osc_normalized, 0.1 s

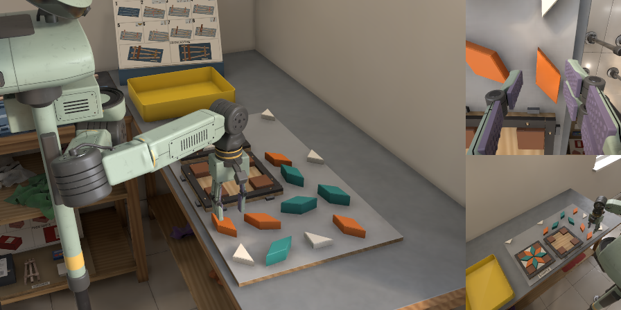R 482 -215 93, 0 0 -100, -100 -3 0, 48. Base. Camera 88 -1290 886, 31 81 -49, 93 -36 -1

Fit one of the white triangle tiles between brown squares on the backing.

[-0.017, -0.127, -0.015, 0.000, 0.000, 0.000, 0.19, 0.000, 0.000, 0.000]
